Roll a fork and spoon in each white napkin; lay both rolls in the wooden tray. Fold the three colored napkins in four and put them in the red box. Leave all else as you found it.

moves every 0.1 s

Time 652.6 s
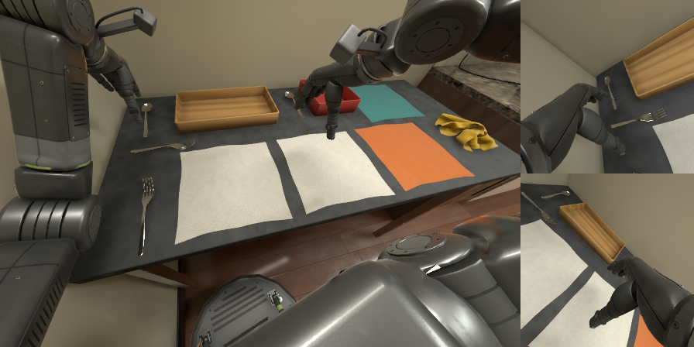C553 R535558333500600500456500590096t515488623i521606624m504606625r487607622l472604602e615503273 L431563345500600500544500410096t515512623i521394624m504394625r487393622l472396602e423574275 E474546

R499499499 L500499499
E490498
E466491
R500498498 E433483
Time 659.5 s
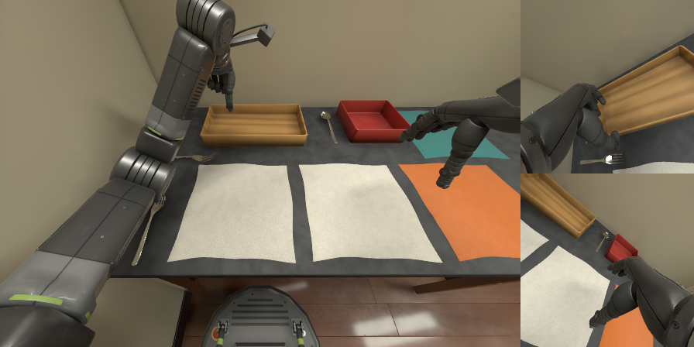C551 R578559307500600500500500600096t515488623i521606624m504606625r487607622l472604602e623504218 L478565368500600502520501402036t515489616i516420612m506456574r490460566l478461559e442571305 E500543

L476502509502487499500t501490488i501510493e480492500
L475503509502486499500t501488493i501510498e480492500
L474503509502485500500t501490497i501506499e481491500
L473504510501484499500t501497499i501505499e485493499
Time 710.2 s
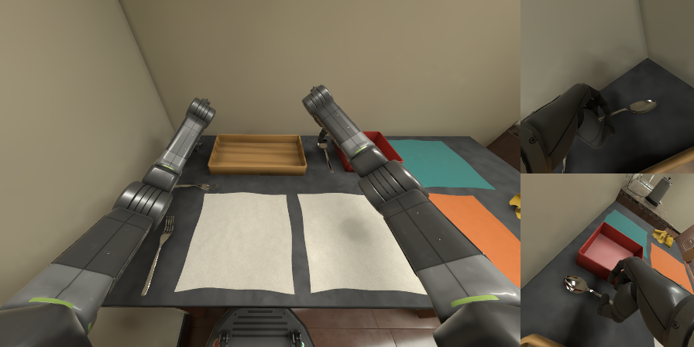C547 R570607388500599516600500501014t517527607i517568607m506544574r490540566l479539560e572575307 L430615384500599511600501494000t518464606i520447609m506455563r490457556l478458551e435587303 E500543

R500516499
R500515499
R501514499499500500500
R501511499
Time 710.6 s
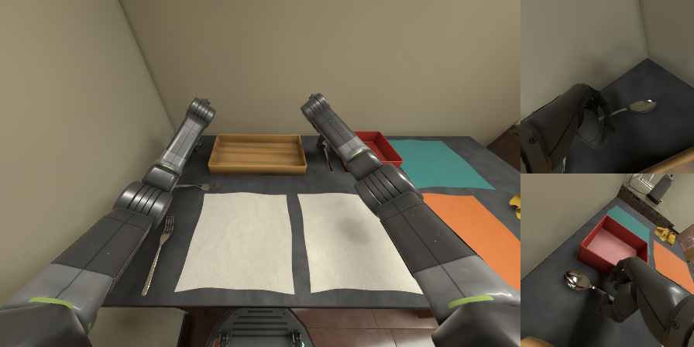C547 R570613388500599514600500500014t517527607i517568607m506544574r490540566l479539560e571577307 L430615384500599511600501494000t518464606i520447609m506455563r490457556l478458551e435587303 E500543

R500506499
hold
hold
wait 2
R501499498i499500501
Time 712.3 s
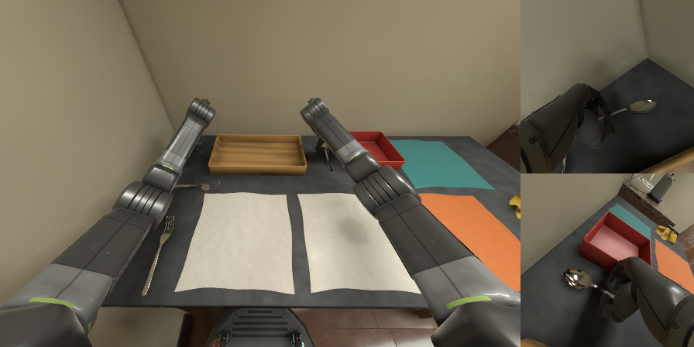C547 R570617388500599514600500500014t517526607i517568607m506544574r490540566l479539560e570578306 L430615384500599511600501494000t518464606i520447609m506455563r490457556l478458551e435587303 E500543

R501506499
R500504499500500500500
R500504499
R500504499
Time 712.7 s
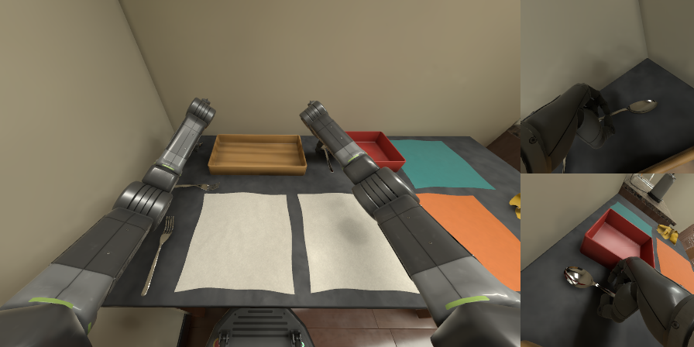C547 R570619388500599514600500500014t517526607i517568607m506544574r490540566l479539560e570579306 L430615384500599511600501494000t518464606i520447609m506455563r490457556l478458551e435587303 E500543

R500504499
R500504499
R500505499
R500504498
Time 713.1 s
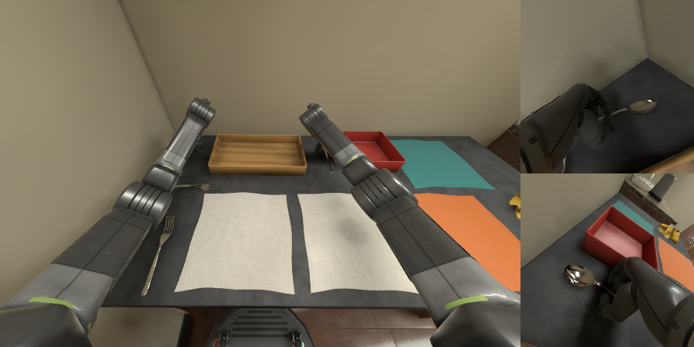C547 R570621388500599514600500500014t517526607i517568607m506544574r490540566l479539560e569580306 L430615384500599511600501494000t518464606i520447609m506455563r490457556l478458551e435587303 E500543

hold
hold
hold
Rt501505499i501495500
hold
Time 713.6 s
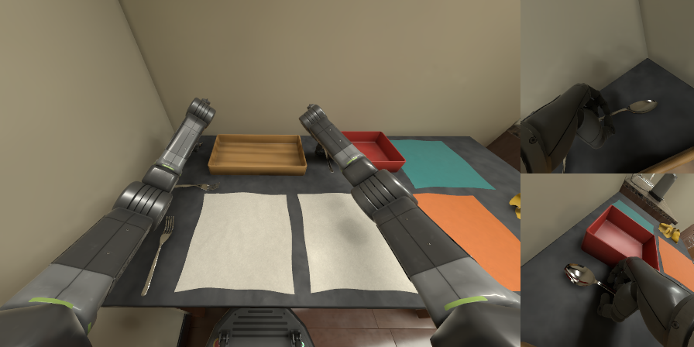C547 R570622388500599514600500500011t517529606i518565608m506544574r490540566l479539560e570581306 L430615384500599511600501494000t518464606i520447609m506455563r490457556l478458551e435587303 E500543

Rt500504500i500495500
Ri500495500
Rt500501500i500495500
Rt500502500i500495500
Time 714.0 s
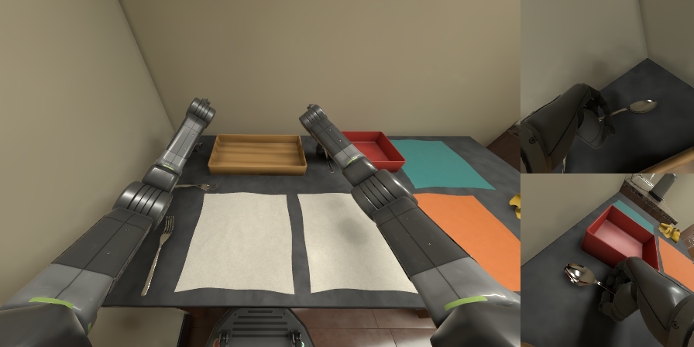C547 R570622388500599514600500500005t517532606i518559608m506544574r490540566l479539560e570581306 L430615384500599511600501494000t518464606i520447609m506455563r490457556l478458551e435587303 E500543

Rt500503500i500495500
Rt500504500i501495500
Ri501495500
Rt500503500i500496500
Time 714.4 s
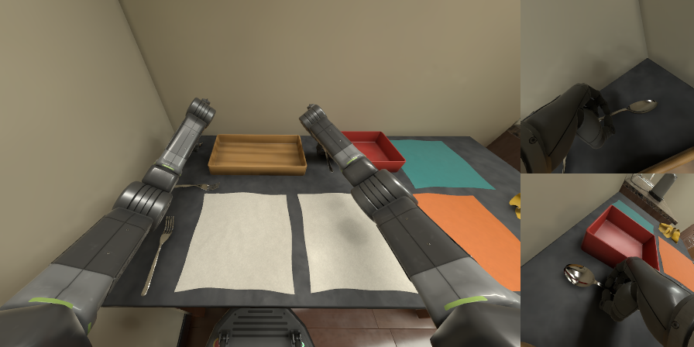C547 R570622388500599514600500500000t517535607i519554608m506544574r490540566l479539560e570581306 L430615384500599511600501494000t518464606i520447609m506455563r490457556l478458551e435587303 E500543

Rt500499499i500499499
Rt500502498i500497498m500500498r500500498l500500498
R500499499t501503497i501496497m500500497r500500497
Ri501497498m500500497r500500497l500500497
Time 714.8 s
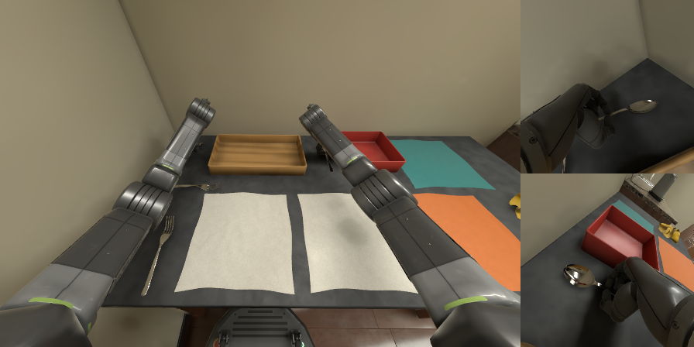C547 R570622388500599514600500500000t518536605i519552607m507544572r490540564l479539558e570580306 L430615384500599511600501494000t518464606i520447609m506455563r490457556l478458551e435587303 E500543

Rt501505498i501496498m500500497r500500497
Rt500503500i500497499m500500497r500500497l501500498
Rm500500497r500500497l500501498
Rm500500497l500500498
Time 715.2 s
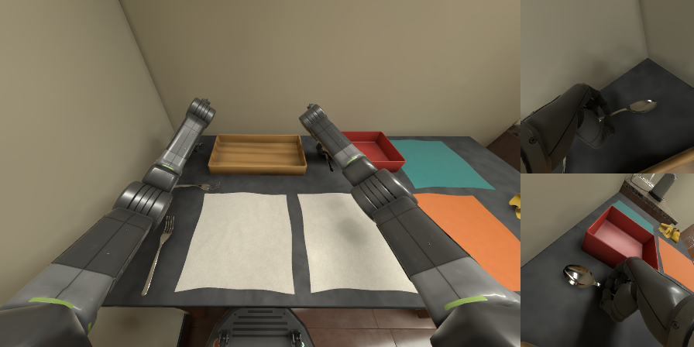C547 R570621388500599514600500500000t518536605i519552608m507544569r490540561l479540555e570580306 L430615384500599511600501494000t518464606i520447609m506455563r490457556l478458551e435587303 E500543

hold
Rm500500498r500501499l500501498
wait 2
R500497499r499501499 L500496499
R500494499 L500493499
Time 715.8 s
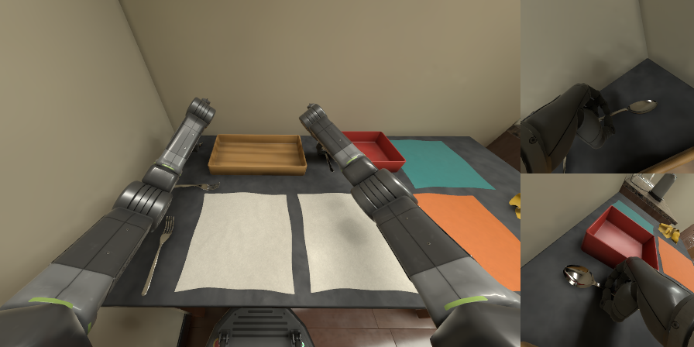C547 R570621388500599514600500500000t518536606i519552607m507544566r490541559l478541553e569580306 L430614384500599511600501494000t518464606i520447609m506455563r490457556l478458551e435587303 E500543

R500491498 L500491499
R500489498t501504498i501496498 L500490498
R501489498 L499490498
R500489498 L499490498
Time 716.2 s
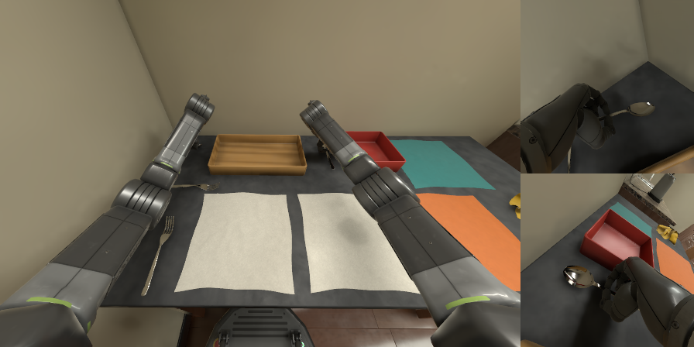C547 R570618388500599514600500500000t518536606i520551607m507544566r490541558l478541553e570579306 L430611384500599511600501494000t518465607i520447608m506455563r490457556l478458551e434586303 E500543

R500488498 L499490498
R500488498e502492502 L500489498
R500487497 L500489498
R500487497500499500500 L500489497501501500500
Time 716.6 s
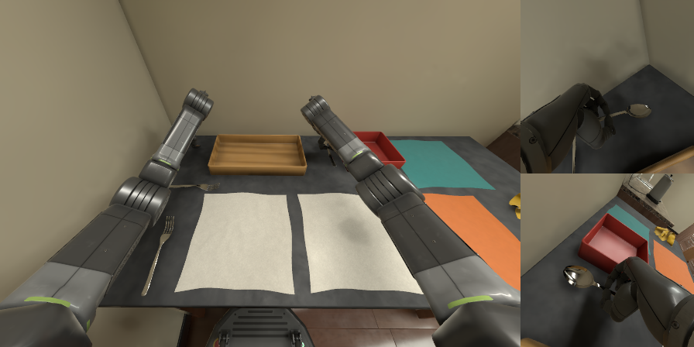C547 R570614387500599514600500500000t518536606i520551607m507544566r490541558l478541553e571577306 L430607383500599511600501494000t518465607i520448608m506455563r490457556l478458551e434584304 E500543

R499486496501498500500 L500490496501502500500
R500486496 L500490496501502501500
R499486495502498500500 L501490497501502501500
R500486495502498500500 L502489497502502500500
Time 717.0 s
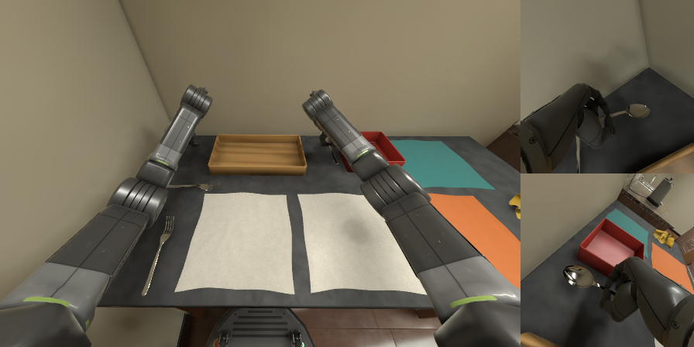C547 R570608386500599516600500503000t518536606i520551607m507544566r490541558l478541553e574577306 L430604382499599513600502492000t518465607i520448608m506455563r490457556l478458551e433584304 E500543

R499486494502498499500 L502489496502503500500
R499486494501498499500 L502490496
R499486494501498499500 L502490496501502501500e502501500
R499487494501498500500 L502491497502502500500e509506499
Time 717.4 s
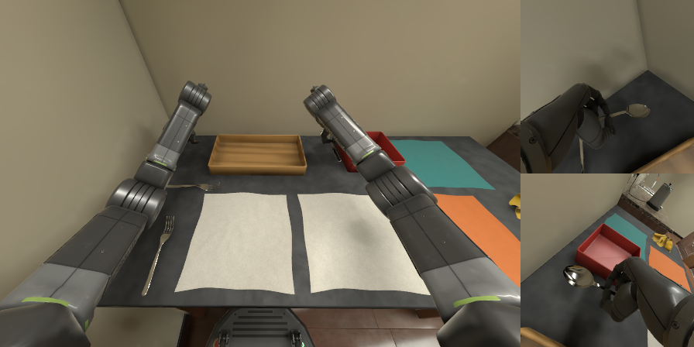C547 R570603385500598518600498506000t518536606i520551607m507544566r490541558l478541553e577577305 L431600381499599515599502488000t518465607i520448608m506455563r490457556l478458551e432585303 E500543

R499488494501498500500 L502492496502502500500e512509498
R499489494501498500500 L502493496501502500500e512508498
R499489494501498500500 L501493496501502501500e509506499
R499490494501498500500 L502494496e508505499
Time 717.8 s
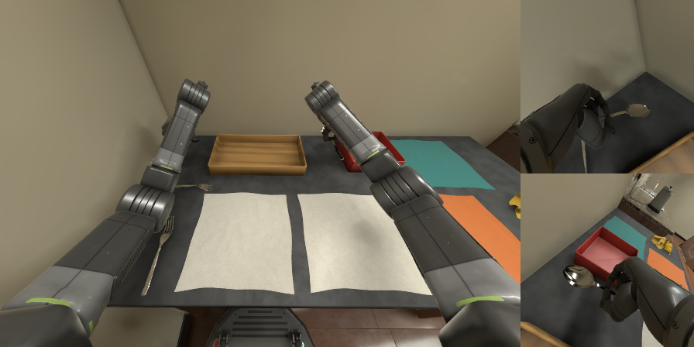C547 R569600383500598519600499508000t518536606i520551607m507544566r490541558l478541553e579577305 L432598381500599516599503486000t518465607i520448608m506455563r490457556l478458551e436588302 E500543

R498490495502498500500e510491499 L502495496501501500500e507504499
R499491495e514484500 L502495496501501500500e506504498
R500491495e513483500 L502495497501502500500e505503498
R499492494500499500500e509488500 L501496497e505503499
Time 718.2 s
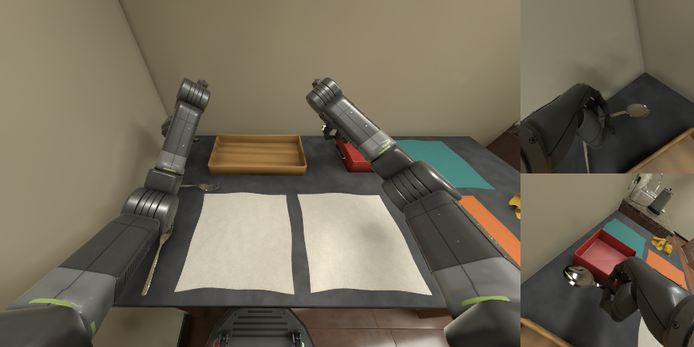C547 R569597382500598520600498510000t518536606i520551607m507544566r490541558l478541553e584573305 L432596380500599517599503484000t518465607i520448608m506455563r490457556l478458551e438590302 E500543

Re504494500 L500497498
L500498498
hold
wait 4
L501498499
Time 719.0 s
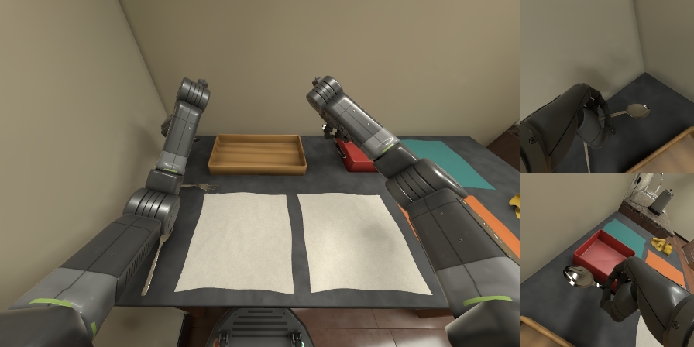C547 R569596381500598520599498511000t518536606i520551607m507544566r490541558l478541553e585571304 L433596379500599517599503484000t518465607i520448608m506455563r490457556l478458551e439590302 E500543

hold
hold
L500499498501500500500
hold
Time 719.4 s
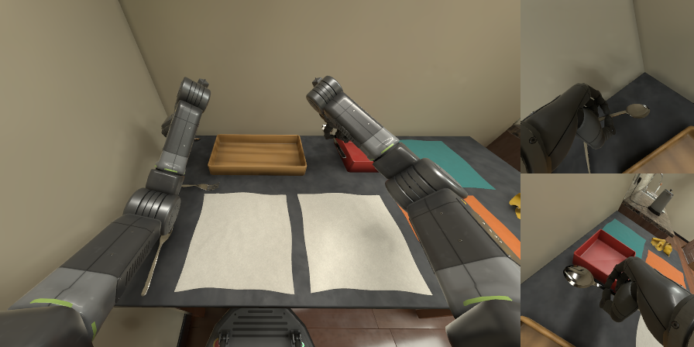C547 R569596381500598520599498511000t518536606i520551607m507544566r490541558l478541553e585571304 L433596379500598518599503484000t518465607i520448608m506455563r490457556l478458551e439590302 E500543

L499499499 B497498500
B490491500
R501498497501500500500 B480482500
B470473500
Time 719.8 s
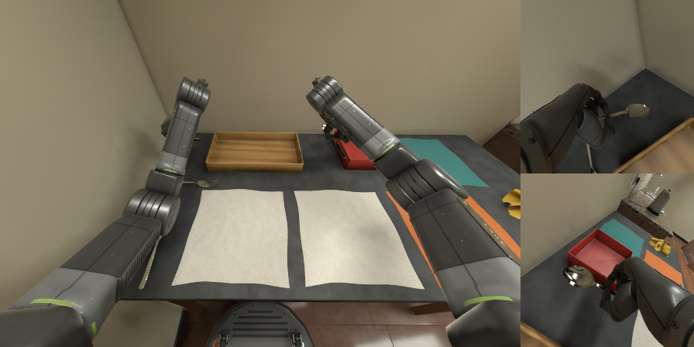C548 R569596380500598520599498511000t518536606i520551607m507544566r490541558l478541553e587571302 L433597378501598517599502484000t518465607i520448608m506455563r490457556l478458551e441591300 E500543

Lt500495497i500504497 B462466499
B457462499
B454460499
B454460499
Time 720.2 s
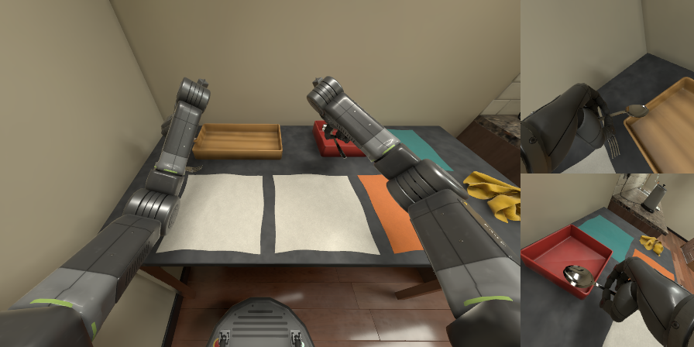C547 R569596380500598521599498511000t518536606i520551607m507544566r490541558l478541553e583571307 L433596379500598518599503484000t518465607i519447608m506455563r490457556l478458551e437591304 E500543

B459464499
B466470500
B474477500
B483485500
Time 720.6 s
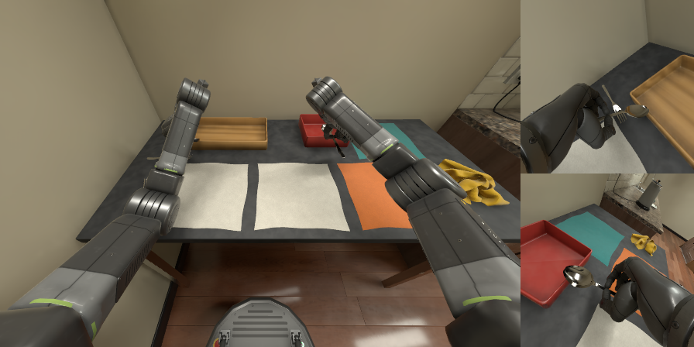C547 R568596381499598521599498511000t518536606i520551607m507544566r490541558l478541553e583571307 L432596380500598518599503484000t518465607i519447608m506455563r490457556l478458551e437591304 E500543

hold
Ri500497499
hold
hold
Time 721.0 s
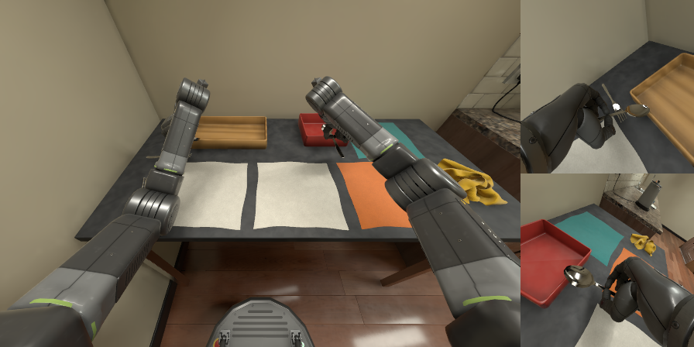C547 R569596381500598521599498511000t518536606i519551608m507544566r490541558l478541553e585571304 L433596379500598518599503484000t518465606i519447608m506455563r490457556l478458551e440590301 E500543

hold
hold
hold
hold
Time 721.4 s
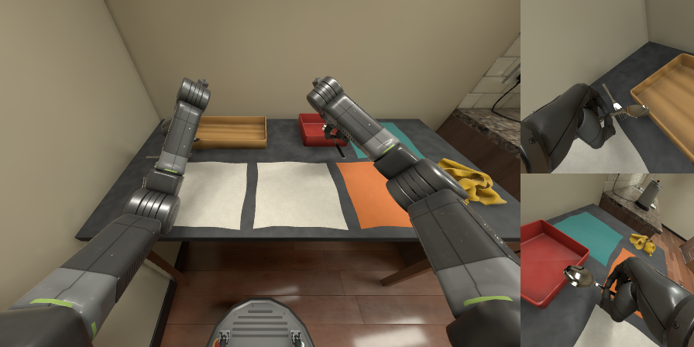C547 R569596381500598521599498511000t518536606i519551608m507544566r490541558l478541553e585571305 L433596379500598518599503484000t518465607i519447608m506455563r490457556l478458551e439591302 E500543

hold
hold
hold
R500499498 L500499498
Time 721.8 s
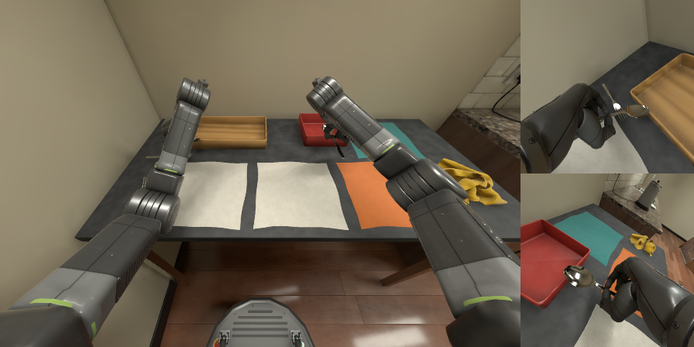C547 R569596381500598521599498511000t518536606i519551608m507544566r490541558l478541553e585571304 L433596379500598518599503484000t518465607i519447608m506455563r490457556l478458551e439591302 E500543

hold
R500500499e498497499 L499500499e502497498
Re497493498 Le503493496
Re496491496 L500500499e502490494
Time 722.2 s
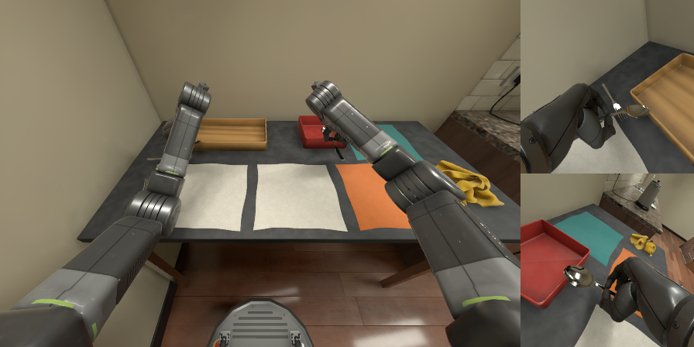C547 R569598381500598521599498511000t518536606i519551608m507544566r490541558l478541553e585572304 L433598380500598518599503484000t518465607i519447608m506455563r490457556l478458551e439592301 E500543

Re496490496 Le502489493
Re496489495 Le502487493
Re496487495 Le502485492
Re495486495 Le502484492
